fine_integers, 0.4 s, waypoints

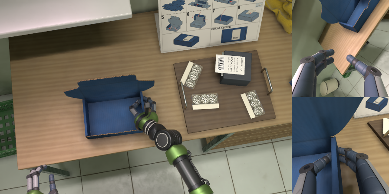R 627 -50 38, 80 -8 -60, -11 -99 -1, 4, tips 0 -20 143, 12 0 145, -12 1 145. L 396 320 191, 79 -13 -61, -60 -42 -69, 30, tips 0 24 146, 12 -23 147, -12 -23 147. Base. Camera 280 0 1354, 27 -4 -96, -17 -98 0
62703,-5028,3770,27681,-1535,13927,371,0,-2029,14293,1152,11,14472,-1151,91,14509,39645,32039,19058,-20807,14224,-11311,3031,0,2426,14560,1152,-2319,14659,-1151,-2312,14671,0,0,0

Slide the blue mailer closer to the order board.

62731,-5069,3698,27654,-1583,13917,694,0,-2252,14308,1152,214,14508,-1151,291,14556,39701,32042,19037,-20781,14243,-11248,3057,0,2428,14556,1152,-2382,14717,-1151,-2278,14662,-2,5,2
